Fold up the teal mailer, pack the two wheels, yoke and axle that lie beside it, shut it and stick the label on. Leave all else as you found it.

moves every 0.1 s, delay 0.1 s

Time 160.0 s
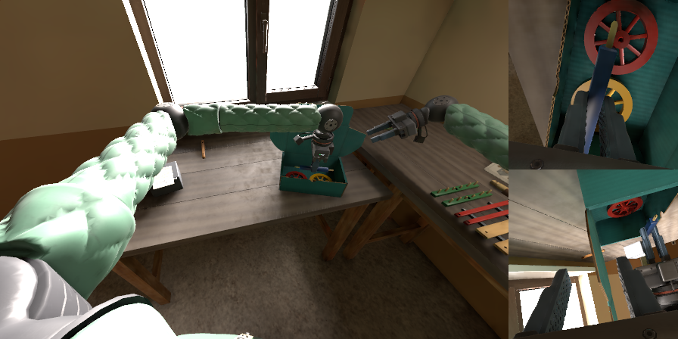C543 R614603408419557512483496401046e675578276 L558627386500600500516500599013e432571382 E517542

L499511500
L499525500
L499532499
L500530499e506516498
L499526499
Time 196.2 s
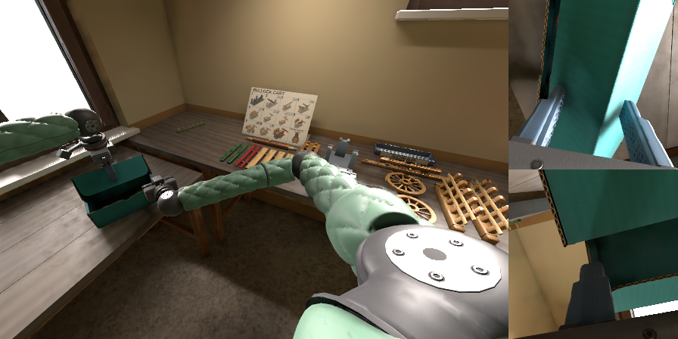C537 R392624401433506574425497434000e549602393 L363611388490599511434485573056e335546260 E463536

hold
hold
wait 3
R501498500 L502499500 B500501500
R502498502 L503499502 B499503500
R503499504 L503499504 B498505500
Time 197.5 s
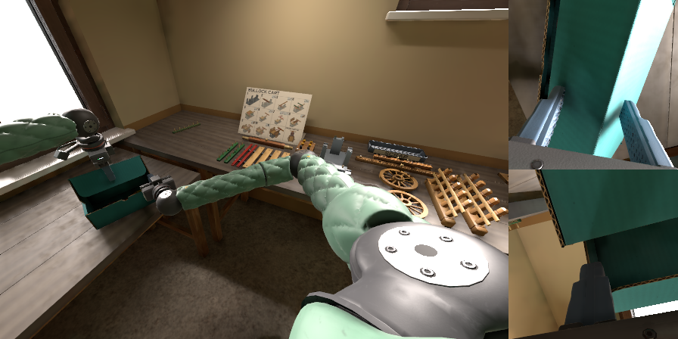C537 R393624404433507574426497433000e551601393 L365611391489599511433485573056e337546263 E462536

R507498510 L507500509 B495514499
R507498511 L508500511 B495515499
R508499511500499500500 L508500511 B495515499
R508498512 L508499512 B495516500
R508499513 L508499512500499500500 B494517499
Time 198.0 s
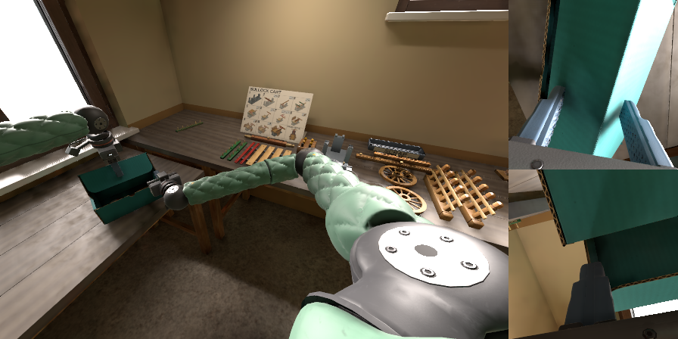C537 R397624411432507573426497432000e556600394 L369612398489599511433485573056e340547269 E462536

R507498511e505496501 L508499512 B494516499
R508498511e505496501 L508499511 B495515499
R508498511e505497501 L508499510 B495515500
R508499511 L507499510e513504517 B495515499
R506497509 L506499509e513502516 B496513499
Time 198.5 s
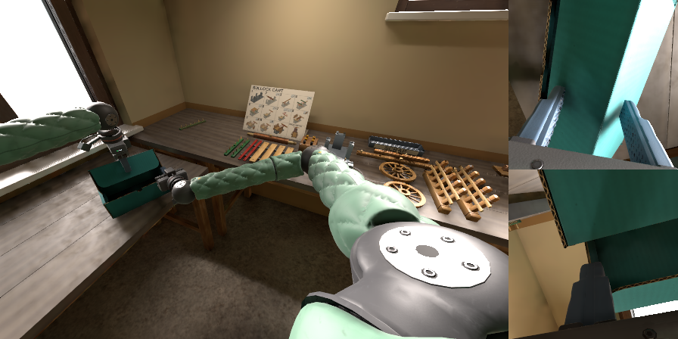C537 R401624417432507573427497432000e561597394 L373611404489599511432485572056e345547275 E462536

R506497509 L506499508 B496512500
R505499508 L505499507 B496511500
R505499507 L504499506 B497510499
R504498504 L503499504 B498508499
R503498503 L503499503 B498506500
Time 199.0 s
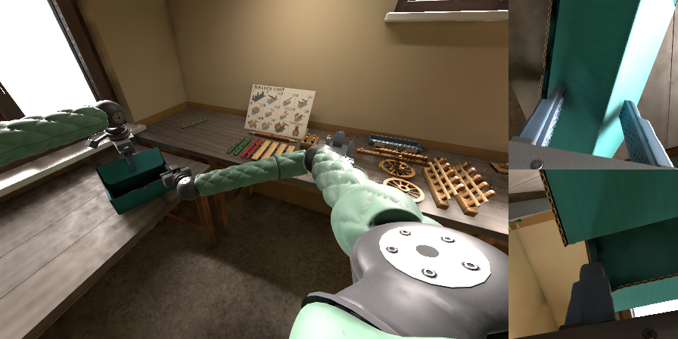C537 R404624422432507573426497432000e564596394 L375612408489599511432485572056e349547279 E462536

R502498502 L502499502 B498504500
hold
L500499499
hold
hold
L500498498 E507500
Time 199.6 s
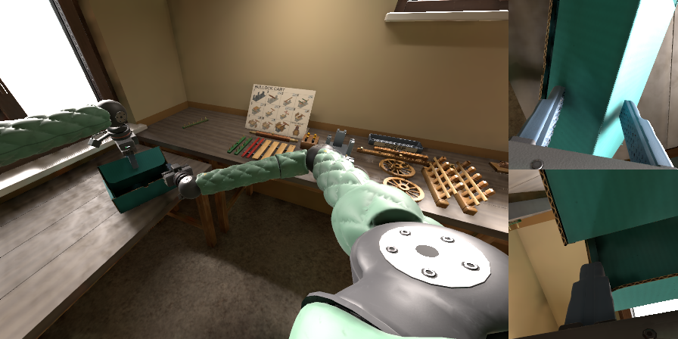C537 R404624422432507573426497432000e565596394 L376611409489599511432485572056e349547280 E462536

E529503
E562506
E597510
E624513
E638515
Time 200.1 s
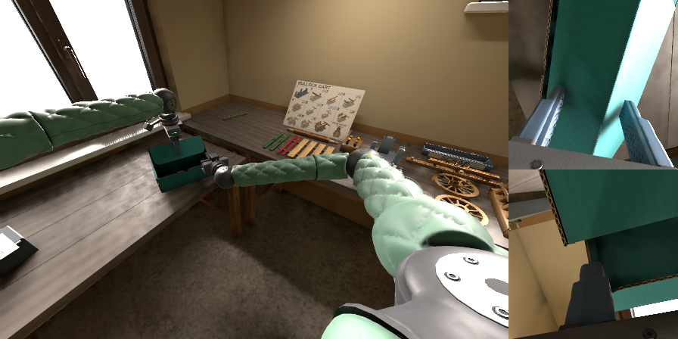C539 R473623443460507591408497460000e616595364 L442611440494599514460485590056e375546327 E481538

E637515
L499499499 E623514
E594511
E557506
hold
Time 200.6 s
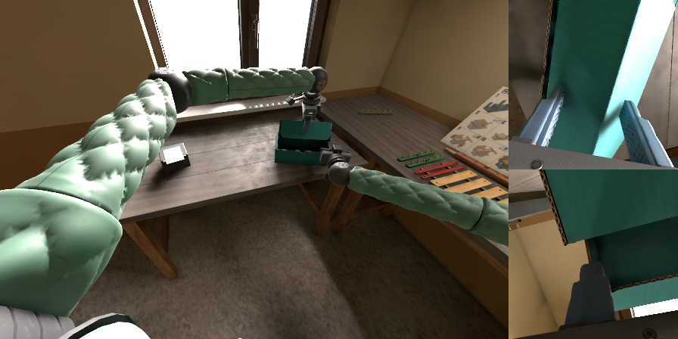C543 R598622423518506598402497518000e672594277 L570609437502599515517485597056e451545381 E515542

hold
hold
hold
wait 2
R505501497493494499500 L501501502500500500504
R510504495486488499500 L503503503
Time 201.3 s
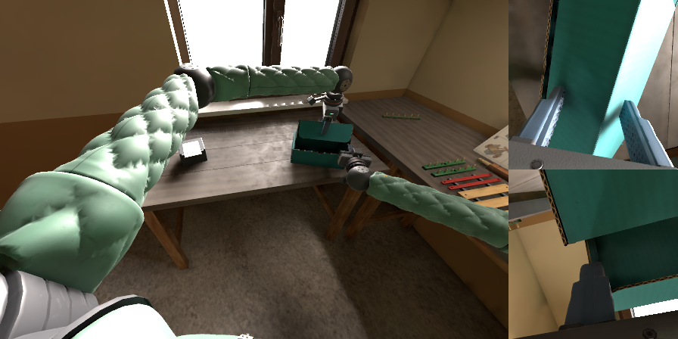C543 R604622419520507598402497521000e674592270 L577609435503599515520485597056e457545382 E517542

R513506494486486500500 L503503502
R508510494489489500500 L501502500502501499500
R503512497493494500500e502490501 L498505498506500498500
R500512499 L497510496510500497500
R498507500 L497514494514500497497
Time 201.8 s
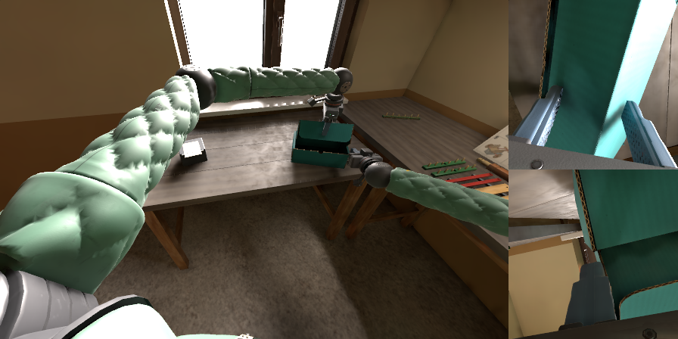C543 R609627417504526597400500504000e679583265 L578611435504598520520480596060e455545383 E517542

L497517492517500497509
L497519490519500496500e493505501
R499500499500500499500 L497520490519500496500e496506501
L497520492519500496500e499509501
L497518492516501497500e501510500
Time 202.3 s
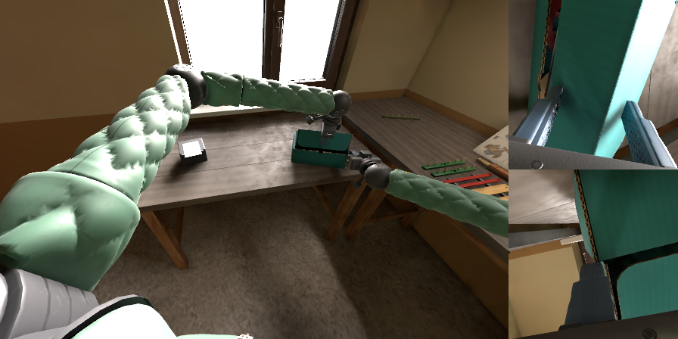C543 R609629418503525597400500503000e679584265 L578621432510587549517450585060e449547383 E517542

L497508490500501500500e504507500
L496497487483500504511e508506500
L497489487474500505500e511505500
R499499499 L497496487474500505500e512511499
L497499490481500503500e514513500
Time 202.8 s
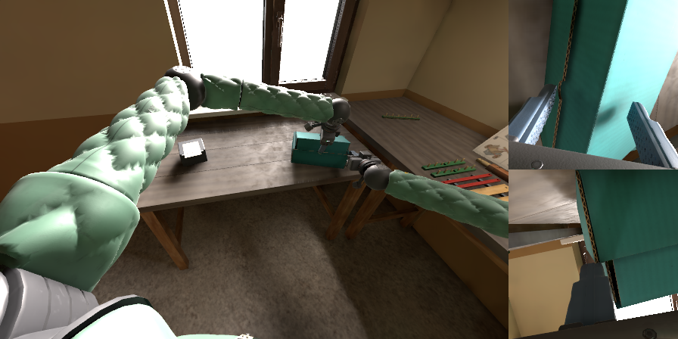C543 R609629417503525597400500504000e679584265 L576623426507594534519465592072e450547383 E517542

L498503492489500502500e512514500
L498509494495500501500e510512500
L498515495
L498515497
L498514497
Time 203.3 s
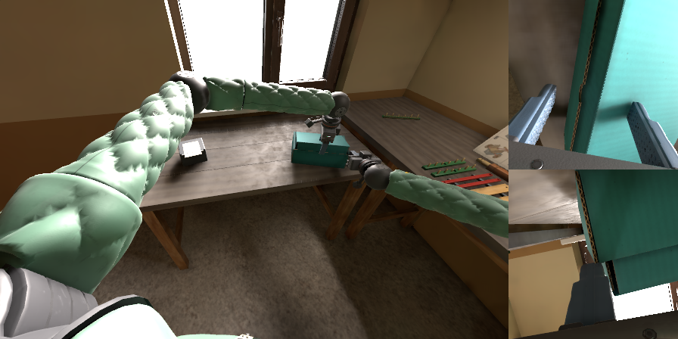C543 R609629417504526597400500504000e679584265 L576627423504598521520479596072e451551383 E517542

L498512498
L498510499
L498508499
L498507500
L498504500
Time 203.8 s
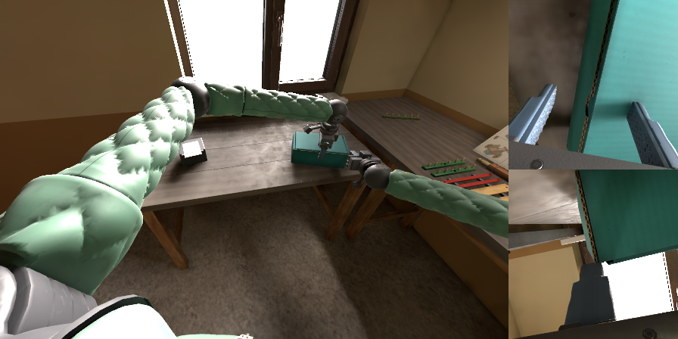C543 R609629417503526597400500504000e679584265 L576632423505598521520479596072e451554383 E517542

hold
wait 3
R498498500
R497497501
hold
hold
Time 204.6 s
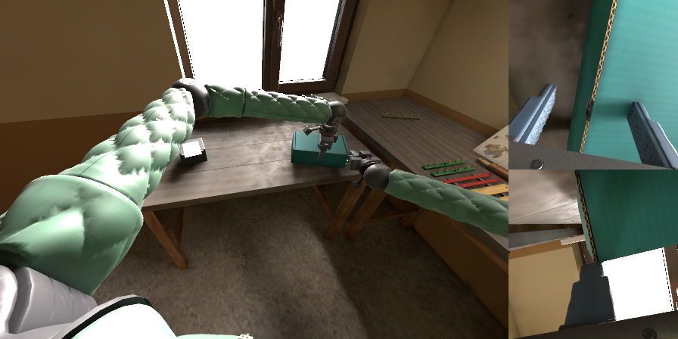C543 R608629418504526597400500504000e679584266 L575633423504598521520479596072e451554383 E517542

hold
R498483500500500500510 L498482498
R499468502498500500518e499496504 L493465498501500500493e499485500
R501465507491501501500e500463516 L475461495506498500500e481477500
R502475512482501502523 L456470492511495501500e466479500
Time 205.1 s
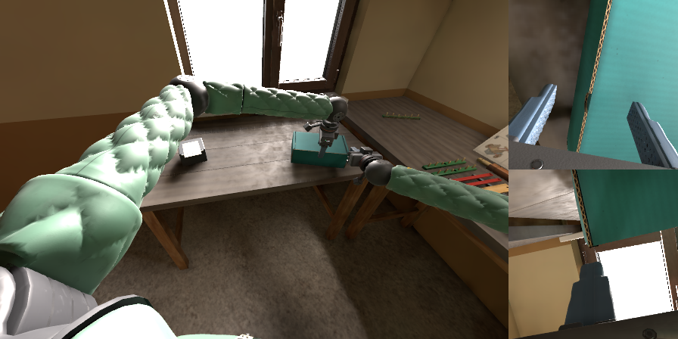C543 R608621418504528596400500504010e679578266 L573625422504597522520477595072e446547383 E517542

R502481517476502502500 L445484491513494501500e459486499
R502490516473503503506 L444493492513494501493e458489497
R504496516472503503500 L444499491514494501500
R505497517472503503500 L444498490514494502500
R504497518471503503505e473486542 L443497489514494502500
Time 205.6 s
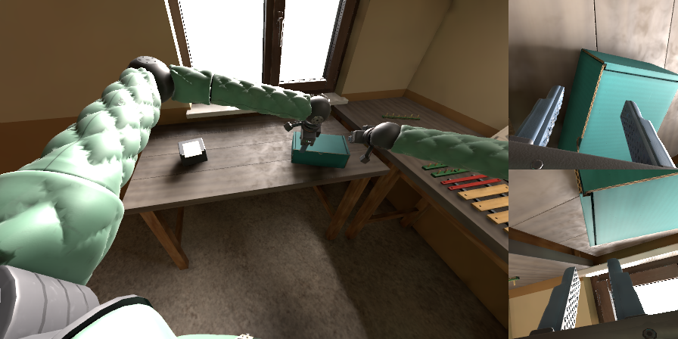C543 R611615427505565576400498508029e674549283 L547619418500589545511455589058e422539381 E517542

R503498520468503504500 L437498489515494502500e457497491
R503499520467503504505 L434498489516493501493e455498489
R502495521468503503500 L434498489516493501500e456501488
R502497519468503503505 L434498489516493502500e458504487
R503498519469503504500 L435498489516493502500e460506486
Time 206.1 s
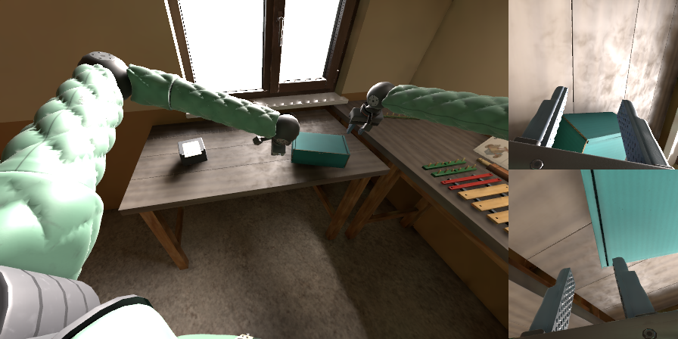C543 R614615438503596529401499514044e655544306 L514619412491573567502433574051e397538374 E517542

R503498516474502503500 L434498489516492502493e458508484
R501498508486501501500 L435498489516493502500e459509482
L435497488516493502500e459510480
R502498497 L435496487517493502500e459512478
L437496488517493502492e460513477
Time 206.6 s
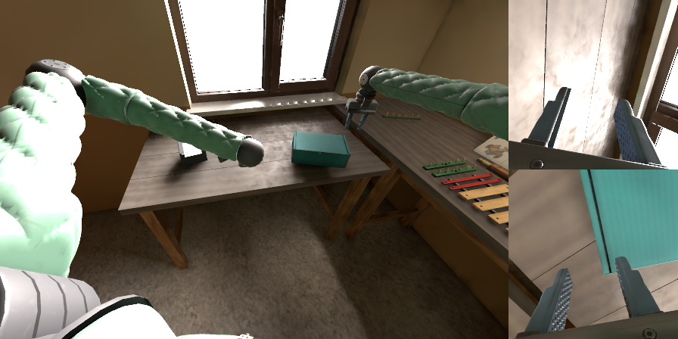C543 R615614443500600500401500517044e642545318 L481618407480551584496414551044e373541362 E517542

L435499489517492502500e456520473
L437500491516492501496e455528469
L439503493516493501500e454538465
Re491506508 L445506499515494502500e461537466
L457515508510496502500e473533473
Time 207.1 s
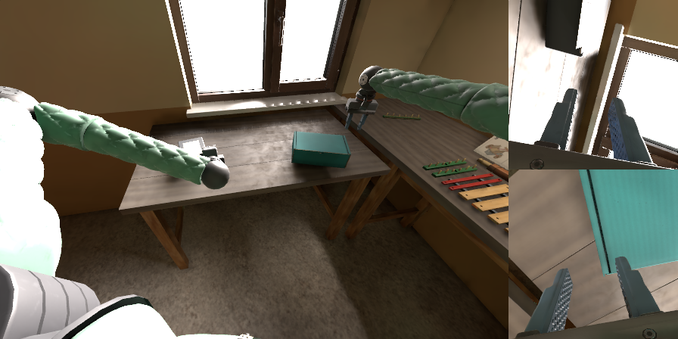C543 R615614444500600500401500517044e642545319 L448619403468525592493403524032e349555345 E517542

L470523516505498501500e488522486
L483524519
L491519517
L496510508
L499502501
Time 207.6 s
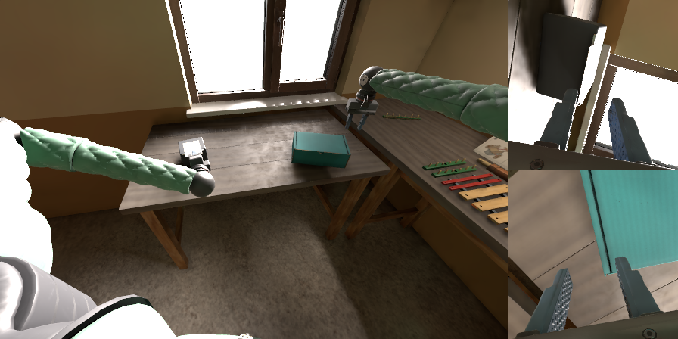C543 R615614444500600500401500517044e642545319 L436629411465518592494402517032e345561340 E517542

hold
hold
hold
hold
R502500498
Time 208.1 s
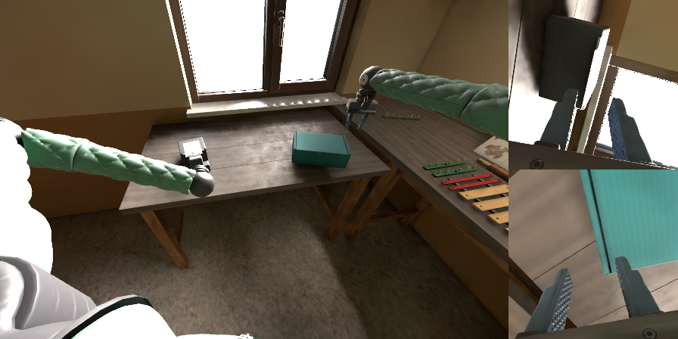C543 R615614444500600500401500517044e642545319 L436629411465518592494402517032e345561340 E517542

hold
hold
hold
L497502509501499500500
L494506518
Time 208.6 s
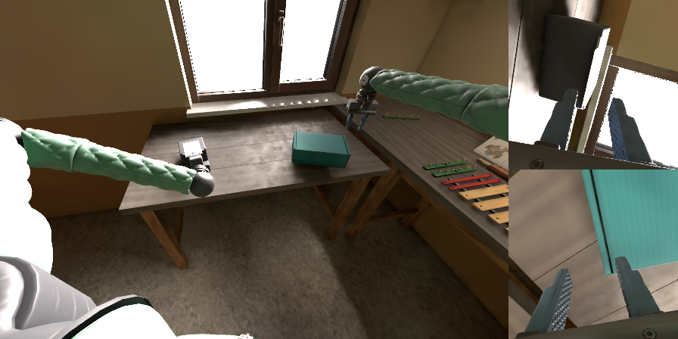C543 R616614443500600500401500517044e643545319 L436629411465518592494402517032e345561340 E517542

L493507522
L493504520
L494502516e506498506
L495500512
R501498498 L498499506
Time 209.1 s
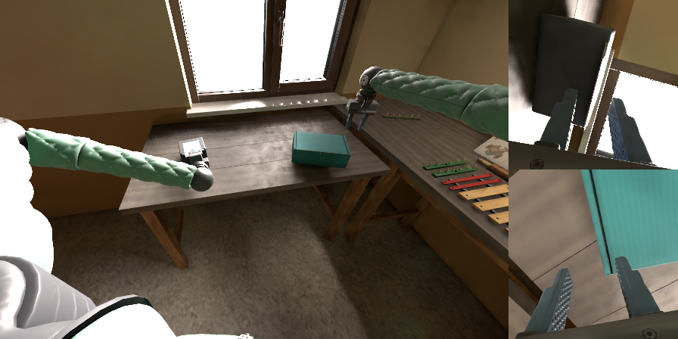C543 R616614443500600500401500517044e643545319 L432633422464517592494402516032e346561341 E517542

hold
hold
L501498499501500500468
hold
hold
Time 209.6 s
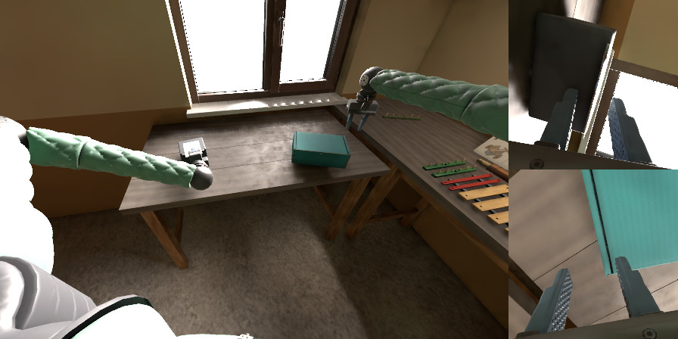C543 R616614443500600500401500517044e643545319 L432633423465517592494401516011e346561341 E517542

hold
hold
hold
L501501497
L503498493
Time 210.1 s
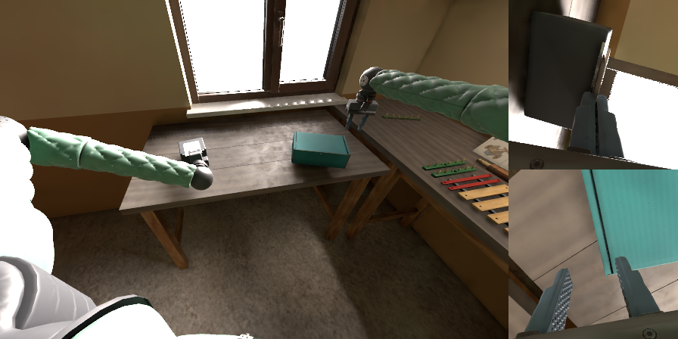C543 R616615444500600500401500517044e642546319 L432632423464515592494401514000e346561342 E517542

L504493488
L506487483
L506482485
L505481487
L504482489
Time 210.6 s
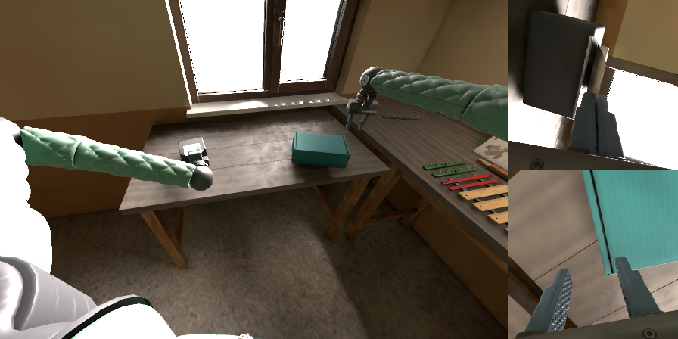C543 R616614443500600500401500517044e643545319 L434626417465517592494401515000e344560340 E517542

L504482489
L505481490e502493503
L508474490500502500500
L515469492499504500500
L530475497499505500500
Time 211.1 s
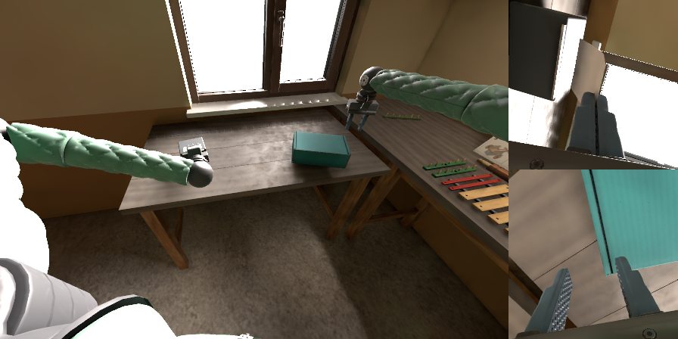C543 R616614443500600500401500517044e643545319 L438615412467518593494402517000e342556337 E517542

L546485503499506500500e530494532
L556493508499506500500e541497541
L558497510499506500500e546500541
L559499510499507500500e547500539
L558497509500507500500
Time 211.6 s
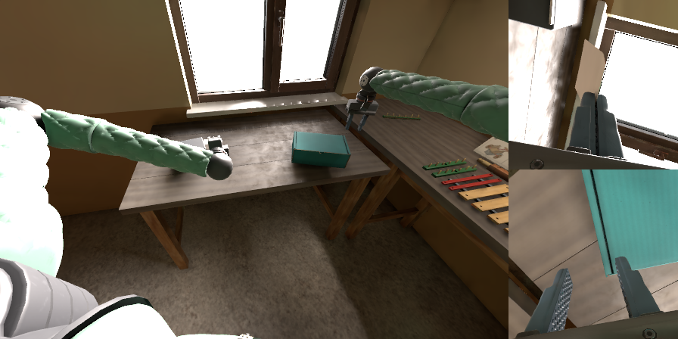C543 R616615443500600500401500517044e642545319 L465612416477520595496402519000e360554354 E517542

L557497508500507500500
L557498508499506500500e547501531
Re490508509 L559498509499506500500e550501529
L560498510499507500500e551501527
Re491510508 L559498510499507500500e548503523
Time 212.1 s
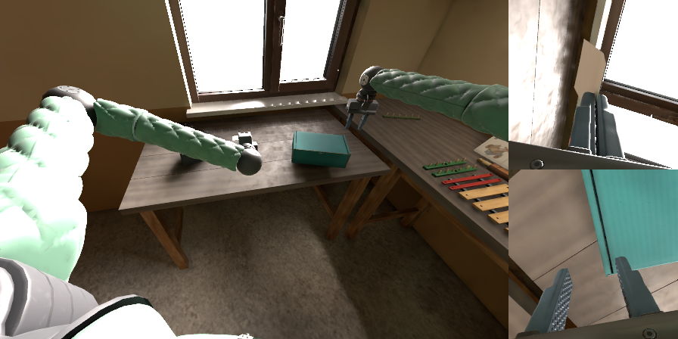C543 R616614443500600500401500517044e642546318 L494612422488521597498402521000e383554369 E517542

Re490506508 L558499509499507500500e549504520
L559497509499507500500e547502519
L557499508499506500500e549504517
L558497509499506500500e548504515
L558498509499507500500e548504513
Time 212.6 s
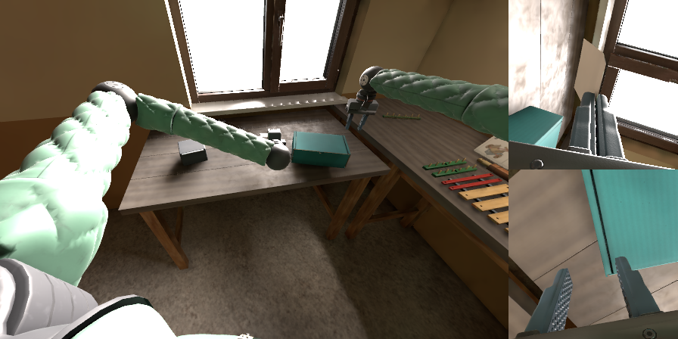C543 R615614443500600500401500517044e642545318 L524612427499523597501403523000e406555378 E517542

L558498509499507500500e546505510
L556498509499507499500e545507509
L557496509499507499500e547505507
L556501508499507500500e547508506
L555497508499506500500e546506504
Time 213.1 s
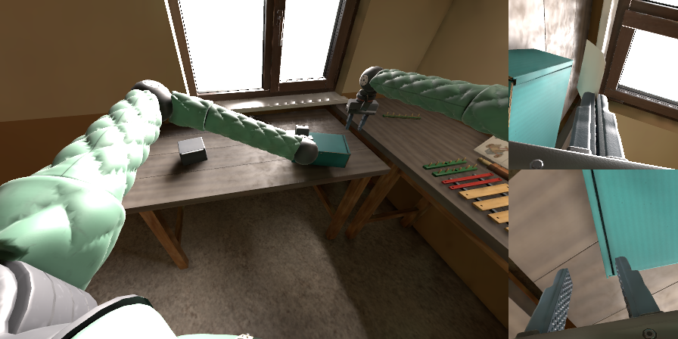C543 R615614443500600500401500517044e642545318 L554611432511524596503403524000e429555382 E517542

L550503505499505500500e543511503
L546501502500504499500e543507501
L537508497
L532505496500501500500
L524507495
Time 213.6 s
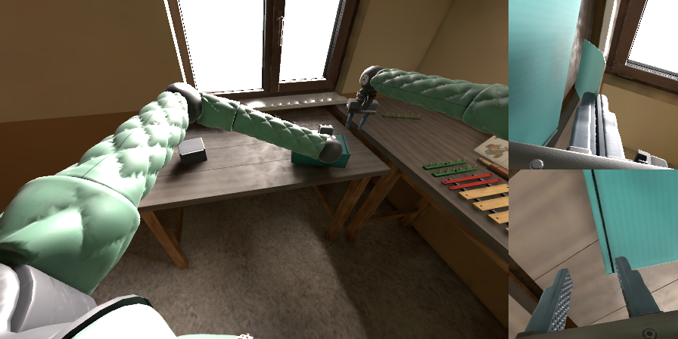C543 R615615443500600500401500517044e642545318 L577614433516525595504403525000e448559383 E517542

L514503497
hold
hold
hold
hold
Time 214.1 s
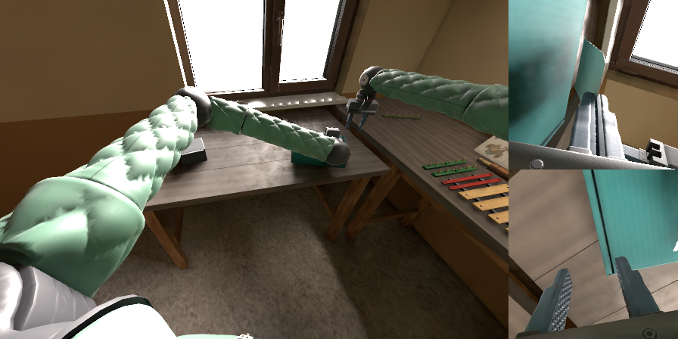C543 R615614443500600500401500517044e642545318 L580615433516525595504403525000e452560382 E517542

hold
L497498499
hold
hold
L498498499
hold
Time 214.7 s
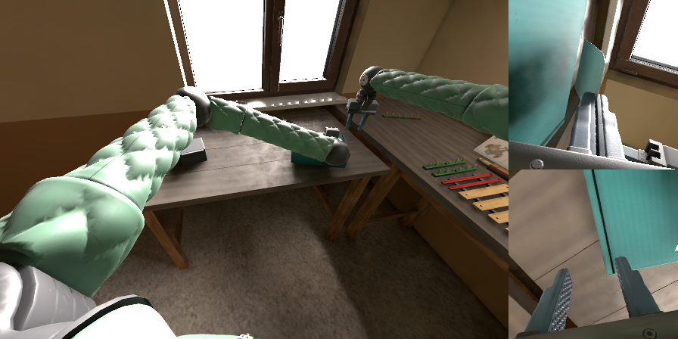C543 R615615443500600500401500517044e642545318 L580615433516526595504403525000e451560383 E517542

R498498499
R488499502 L499504499
R476501506 L499512499e505510499
R466502508 L498518497500501500500e505512499
R465502509 L498517495
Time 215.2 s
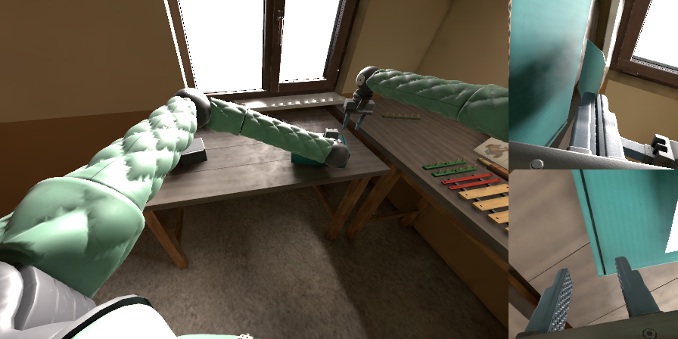C543 R609615445500600500401500517044e637546322 L580619433516526595505403525000e451562383 E517542

R465502508e469510523 L498515493
R466502508e468507522 L499512493
R465503508 L499508494
R465504508500500500500
R471512507
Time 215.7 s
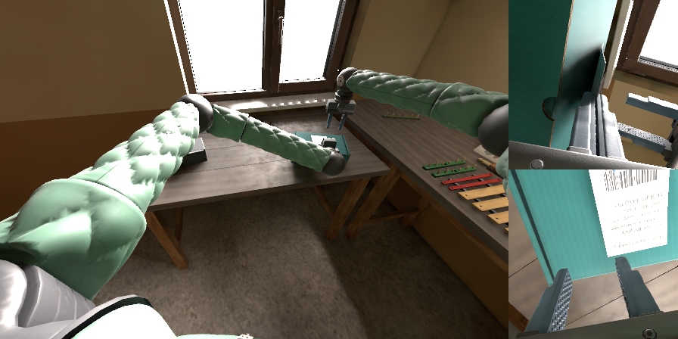C543 R591618450500600500401500517044e627547328 L579626430517525595505403525000e453565382 E517542

R478520505
R487525502
R493523500
R498519498e486516507
R499513498 L499498499500500500514
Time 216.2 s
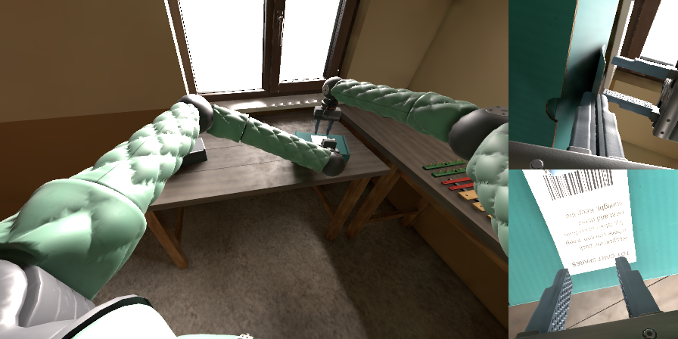C543 R583629452500600500401500517044e622554331 L580626430517526595505403525000e453565382 E517542

R499507499
hold
hold
hold
hold
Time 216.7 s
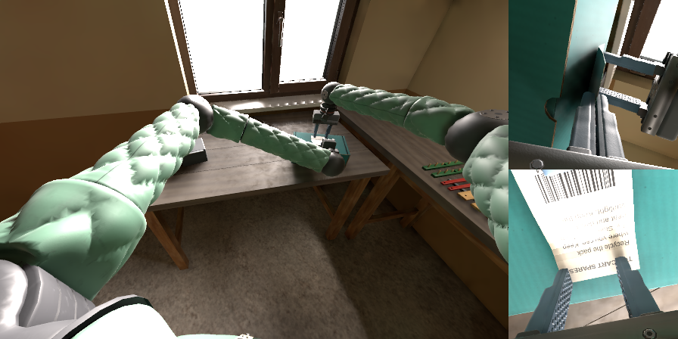C543 R583631452500600500402500517044e622555332 L580626430517526595505403525000e453566382 E517542

hold
hold
hold
hold
R500497499 L499498492
R499491496 L498497484
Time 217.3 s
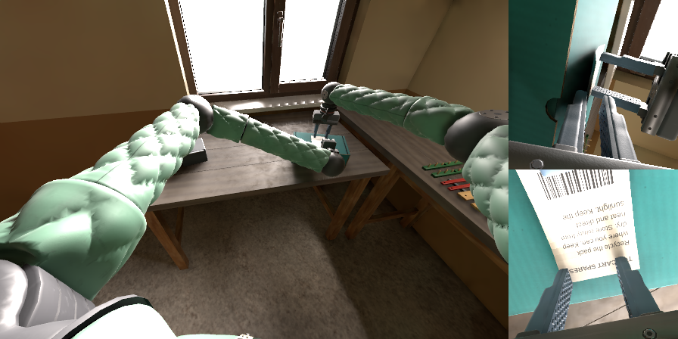C543 R583631452500600500402500517044e622555332 L579626430517526595505403525014e453566382 E517542

R497491484 L497497479
R495495473 L496496479
R497504477 L496498477
R498510490e495510503 L496502478500500499494e504508499
L496511482e504509499
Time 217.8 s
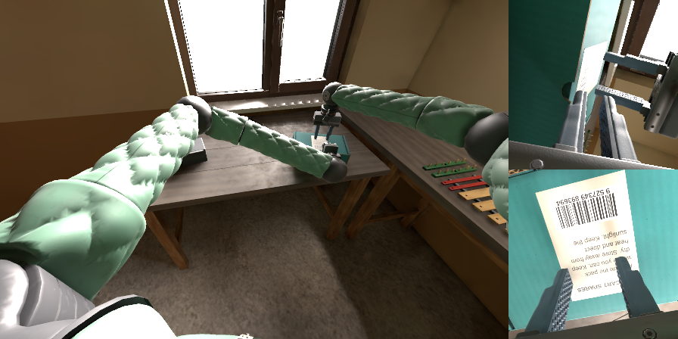C543 R582631444500600500401500517044e629553328 L578626420517526595505403525014e451567382 E517542

R499502500 L497518488499500500486
R499497500 L499520496
R499491498 L500517503
R497491486 L501510508
R495495473 L501503509
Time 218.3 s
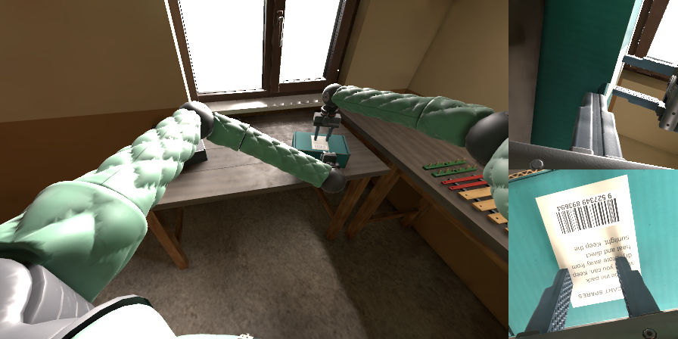C543 R582629443500600500401500517044e631551326 L577635417517527595504404526000e453571381 E517542

R496505477 L501498505
R497510490
hold
R499503499
R498503492e497505503
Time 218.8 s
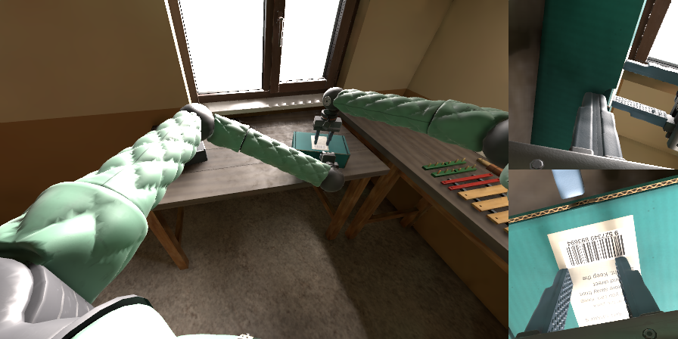C543 R581631437500600500401500517044e635552324 L578635419517526595504404526000e453572382 E517542

R497503484e502504499
R496503479e506503495
R496502477
R497497484
R498491495498501501460
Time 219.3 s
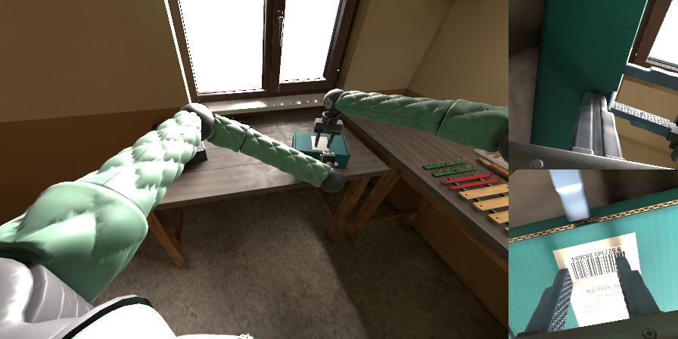C543 R580631429500600501401500517044e641550320 L578635419517527595504404526000e453572382 E517542

R502486515499501500460 L499498501
R505486531500500500460
R505491541500500500460e460509528
R506496543500500500500e455512529
R505501536e457515527
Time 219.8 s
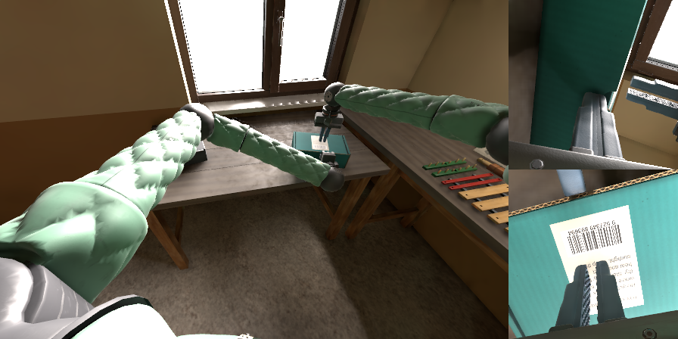C543 R582627442499600499402499518000e629551327 L578635419517527595504404526000e453572381 E517542

R504507526e463519521
R502509514e473515514
R500510503e483515509
R499505490e497509502
R497503481
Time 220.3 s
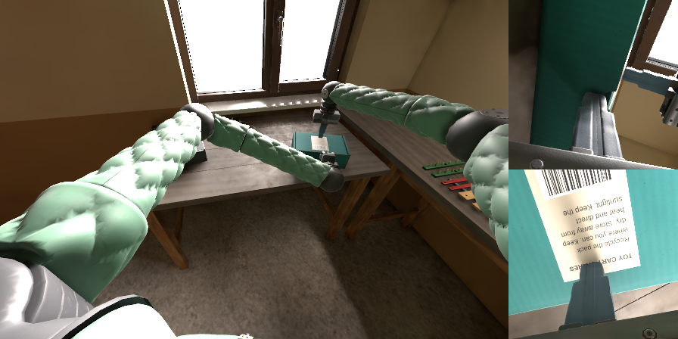C543 R583631451500600500402500518000e623554331 L578635419517526595504404526000e453572381 E517542

R496504476
R495504475
R495503474
R495503474
R495503474
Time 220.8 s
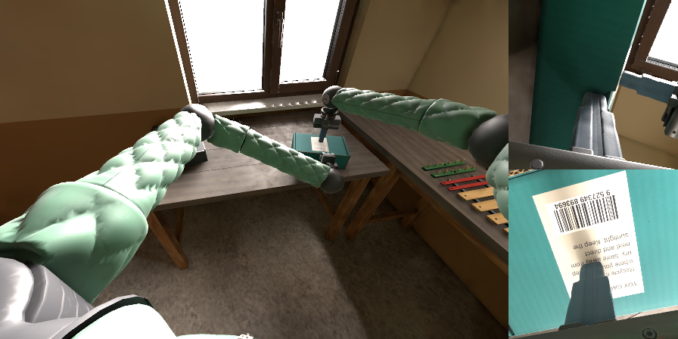C543 R582632441500600501402500517000e634553325 L578636419517526595504404526000e453572382 E517542

R495503474e508503495 Le503504500
R495503474
R495503476
R497503483
hold
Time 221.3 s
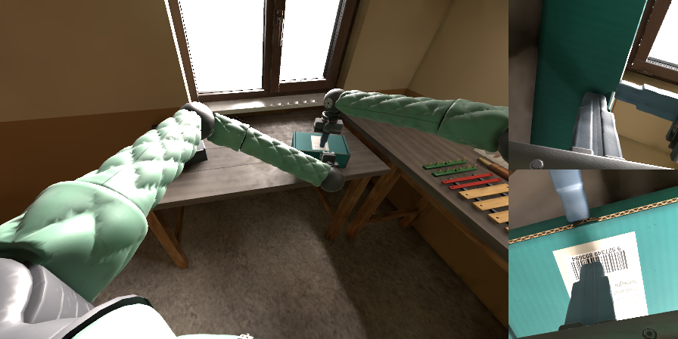C543 R580631430500600501402500517000e641550320 L578635419517526595504404526000e453571382 E517542

hold
hold
R499487498499500500512
R501471497499500500531e496492503 L499498500500500500514
R512457497e501484499 L493493489499500500500
